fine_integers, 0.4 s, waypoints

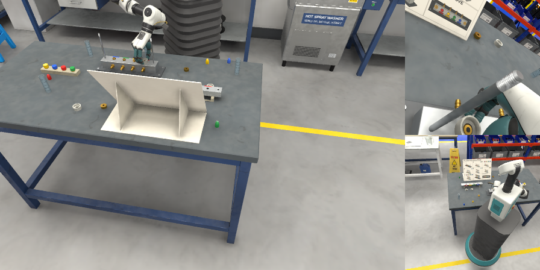R 268 -443 917, -1 -2 -100, 42 -91 1, 31, tips 15 25 124, 24 71 125, 6 71 125, -10 43 56, -22 41 51. Base. Camera 1522 -836 1663, -60 36 -71, 51 86 1
26802,-44308,91654,30524,6687,-186,3097,1520,2489,12372,2429,7101,12527,601,7071,12514,-1026,4308,5570,-2189,4149,5109,0,0,0

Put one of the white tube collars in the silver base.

26789,-44396,92135,30525,6679,-205,3659,1517,2054,12358,2428,7213,12532,601,7183,12522,-1039,4333,5522,-2150,4146,5121,-2,0,-2
